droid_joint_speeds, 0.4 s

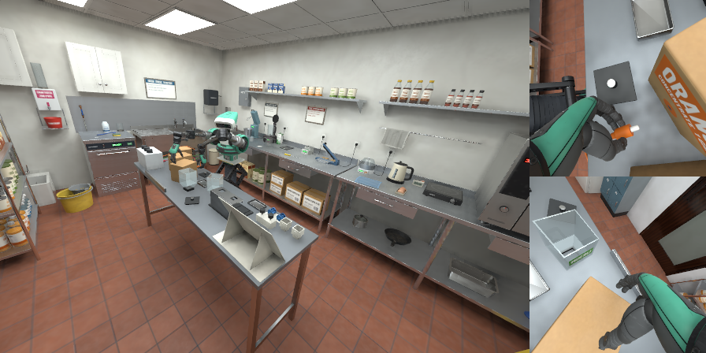R joints 103 12 -84 53 -96 85 -152, 613 -34 1081, -32 -8 -94, 92 23 -33, 90, tips 15 -6 125, 24 100 125, 6 99 125, -10 40 66, -21 39 60. L joints 122 3 -118 107 -71 61 25, 360 -93 932, 26 -53 -81, 28 -76 58, 16, tips 14 -30 124, 24 -60 125, 6 -63 125, -10 -43 56, -22 -42 51. Torso joints 273. Base. Camera 1564 1535 1679, -77 -50 -38, -57 81 9

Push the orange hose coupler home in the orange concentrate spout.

[-0.12, 0.02, -0.05, 0.02, -0.05, -0.13, 0.01, 0.07, 0.000, 0.000, 0.000, 0.000, 0.000, 0.000, 0.000, 0.000, 0.000, 0.000, 0.000, 0.000, 0.000, 0.000, 0.000, -0.25, 0.14, 0.02, -0.36, 0.06, 0.15, -0.31, 0.99, 0.000, 0.000, 0.000, 0.000, 0.000, 0.000, 0.000, 0.000, 0.000, 0.000, 0.000, 0.000, 0.000, 0.000, 0.000, 0.000, 0.000, 0.000, 0.000]
